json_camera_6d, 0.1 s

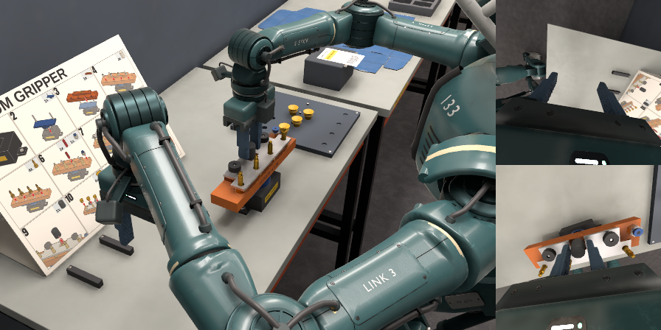R 3 -34 1041, 0 80 60, 54 -50 67, 31. L -134 113 730, -2 81 59, -88 -30 38, 76. Base. Camera 699, 0 -80 -60
{"right": {"position": [0.003, -0.034, 1.041], "rotation": [-0.841, -0.327, 0.432, 0.542, -0.503, 0.673], "gripper": 0.031}, "left": {"position": [-0.134, 0.113, 0.730], "rotation": [-0.482, 0.512, -0.711, -0.876, -0.298, 0.379], "gripper": 0.076}, "base": [0.000, 0.000, 0.000]}

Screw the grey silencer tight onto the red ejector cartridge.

{"right": {"position": [0.003, -0.034, 1.041], "rotation": [-0.999, -0.020, 0.035, 0.040, -0.600, 0.799], "gripper": 0.031}, "left": {"position": [-0.134, 0.113, 0.730], "rotation": [-0.482, 0.512, -0.711, -0.876, -0.298, 0.379], "gripper": 0.076}, "base": [0.000, 0.000, 0.000]}
